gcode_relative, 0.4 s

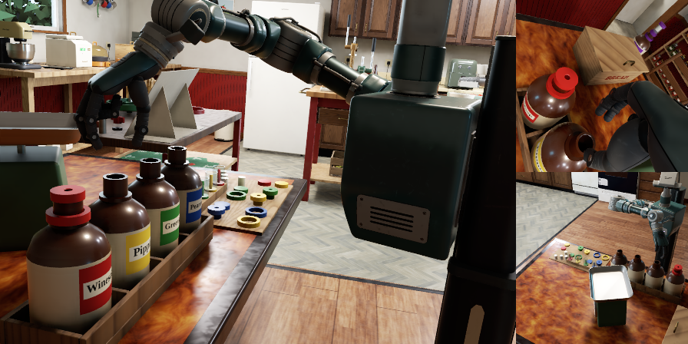R 439 239 1047, 0 0 -100, 51 86 0, 46, tips 15 16 125, 23 77 126, 6 77 125, -10 40 66, -21 39 59. Base. Camera -112 764 1202, 47 -84 -25, -86 -50 7

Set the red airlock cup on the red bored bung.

G91 G1 X32.5 Y-90.8 Z-1.3 A-0.1 B0.0 C-12.7 S46.1
